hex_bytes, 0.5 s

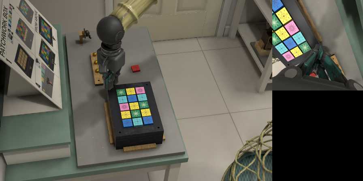R -52 991 947, 0 100 0, -82 0 58, 0. Camera 1916, 3 74 68, 100 -3 0

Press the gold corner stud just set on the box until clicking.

7FE80683E800800800FF3
